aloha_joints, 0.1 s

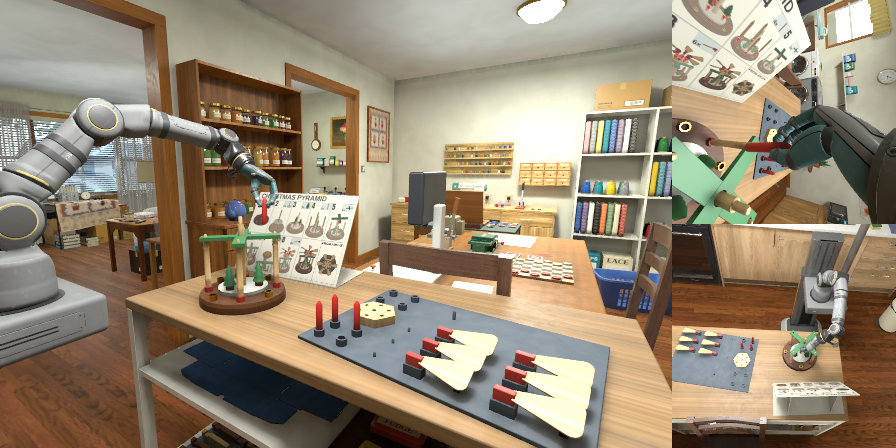R joints -6 36 -18 66 -35 69 42, 557 -176 1096, -36 -31 -88, 66 -75 0, 8, tips 13 31 104, 20 51 105, 5 51 105. Torso joints 578. Base. Camera -148 -849 1190, 84 52 -16, 53 -85 0
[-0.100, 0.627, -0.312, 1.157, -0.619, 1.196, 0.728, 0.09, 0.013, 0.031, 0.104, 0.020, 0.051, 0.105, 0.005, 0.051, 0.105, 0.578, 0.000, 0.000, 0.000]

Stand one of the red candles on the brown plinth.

[-0.104, 0.863, -0.316, 0.954, -0.572, 1.292, 0.883, 0.00, 0.014, 0.039, 0.102, 0.019, 0.046, 0.104, 0.005, 0.047, 0.104, 0.578, 0.000, 0.000, 0.000]
